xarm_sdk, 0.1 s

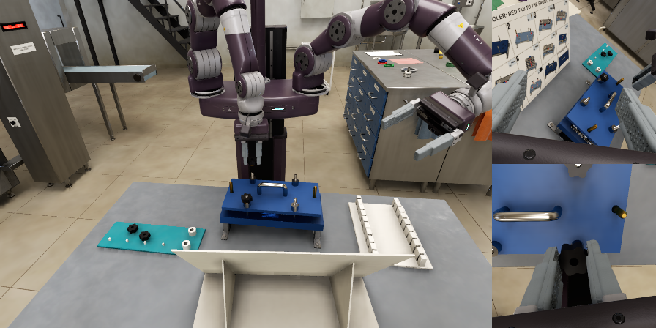R 352 -11 224, 2 -1 -100, 8 -100 1, 28. L 513 329 372, 27 -88 -40, -87 -40 29, 94. Base. Camera 1075 39 651, -85 -8 -52, -7 100 -4
right.set_servo_cartesian([352.5, -11.2, 223.7, 179.4, -0.9, 4.7])
right.set_gripper_position(255)
left.set_servo_cartesian([512.5, 329.3, 372.3, 144.3, -60.3, -33.5])
left.set_gripper_position(846)
base.move(0.0, 0.0, 0.0)

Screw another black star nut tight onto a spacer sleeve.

right.set_servo_cartesian([337.4, 55.3, 222.9, 179.7, -0.6, 25.7])
right.set_gripper_position(0)
left.set_servo_cartesian([512.3, 329.2, 372.4, 144.3, -60.3, -33.5])
